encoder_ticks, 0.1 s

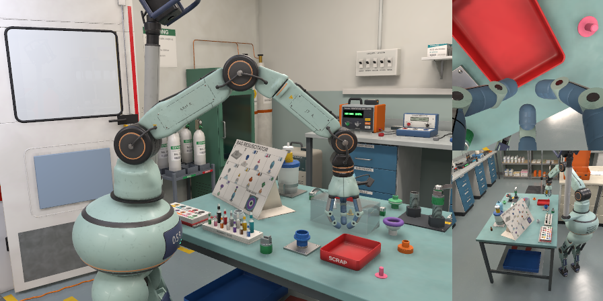R joints -6 47 79 0 47 98, 601 64 908, 4 1 -100, -4 -100 -1, 22, tips 0 -20 146, 15 9 145, -16 9 145. Torso joints 311. Base. Camera 514 -1104 1342, -22 96 -18, 98 22 -3
1981,2586,2944,2044,2578,3166,22,0,-20,146,15,9,145,-16,9,145,311,0,0,2048

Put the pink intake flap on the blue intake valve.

2008,2632,2853,2054,2613,3229,27,0,-21,147,19,11,147,-19,10,147,311,0,0,2048
